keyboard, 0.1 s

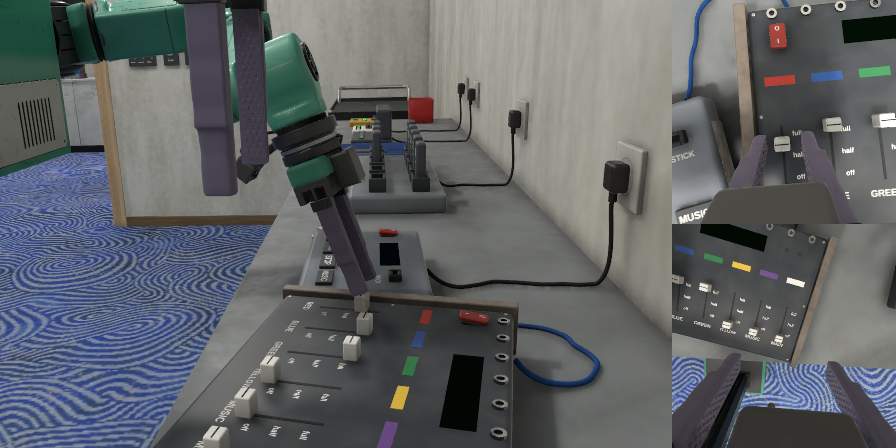R -61 67 382, 0 100 0, -9 0 -100, 80. L 20 245 638, 33 94 -9, -26 0 -96, 32. Camera 1206, -1 28 96, 100 3 0

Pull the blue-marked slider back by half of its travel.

L> r3 s13
